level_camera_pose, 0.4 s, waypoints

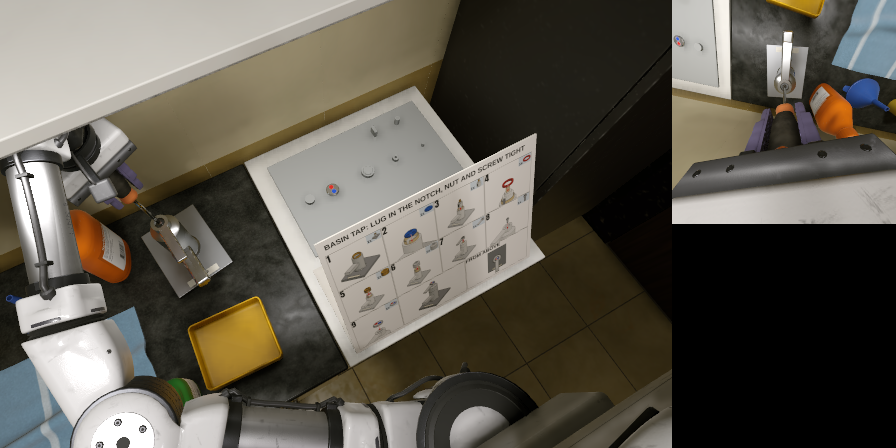R -333 582 298, 3 100 2, -59 3 -80, 31. Base. Camera 871, -1 92 38, 100 1 0
R417646324503600502441503420031 B500500500

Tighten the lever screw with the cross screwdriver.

R417647325504600502423504436022
